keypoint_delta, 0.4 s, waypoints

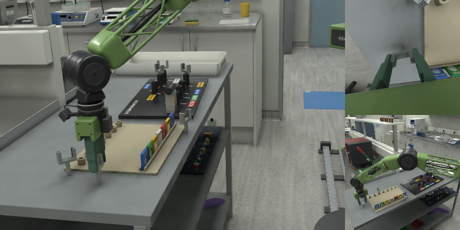R -214 496 1114, 0 100 0, 18 0 98, 47. Base. Camera 546, -2 32 95, 100 6 0

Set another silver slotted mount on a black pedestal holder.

R500400500502501508499501492
